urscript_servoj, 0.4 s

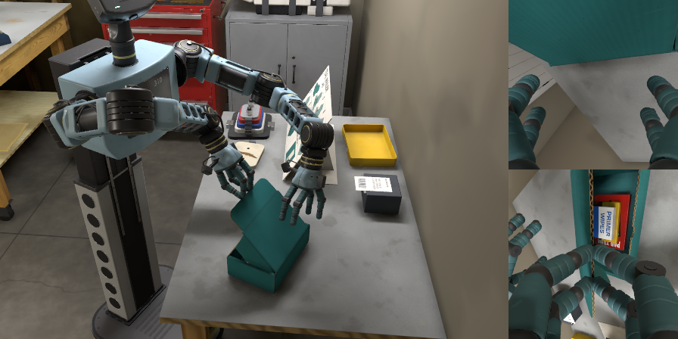R joints 118 12 -118 123 68 -69 -64, 423 -1 1017, 56 1 -83, -83 -1 -56, 0, tips 19 -6 131, 19 6 131, -19 4 131, -19 -6 131. L joints 73 19 -72 64 86 -76 -63, 584 30 973, 4 -40 -92, 24 89 -38, 102, tips 18 59 131, 19 -59 131, -19 -59 131, -19 59 131. Torso joints 750. Base. Camera 983 -893 1826, -42 70 -58, 86 50 -1
servoj([2.0609, 0.2022, -2.0563, 2.1459, 1.1854, -1.2045, -1.1121]) # right
rq_move(255) # right
set_thumb([0.019, -0.006, 0.131]) # right
set_index([0.019, 0.006, 0.131]) # right
set_middle([-0.019, 0.004, 0.131]) # right
set_ring([-0.019, -0.006, 0.131]) # right
servoj([1.2686, 0.3327, -1.2533, 1.1207, 1.5014, -1.3280, -1.0984]) # left
rq_move(23) # left
set_thumb([0.018, 0.059, 0.131]) # left
set_index([0.019, -0.059, 0.131]) # left
set_middle([-0.019, -0.059, 0.131]) # left
set_ring([-0.019, 0.059, 0.131]) # left
set_torso([0.750])
set_base([0.000, 0.000, 0.0000])

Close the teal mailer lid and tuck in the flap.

servoj([2.0602, 0.2027, -2.0572, 2.1459, 1.1844, -1.2034, -1.1122]) # right
set_thumb([0.019, -0.001, 0.129]) # right
set_index([0.019, -0.002, 0.127]) # right
set_middle([-0.019, -0.003, 0.127]) # right
set_ring([-0.019, 0.003, 0.127]) # right
servoj([1.2362, 0.2210, -1.2173, 0.9448, 1.5398, -1.2701, -1.2523]) # left
rq_move(21) # left
set_index([0.019, -0.060, 0.131]) # left
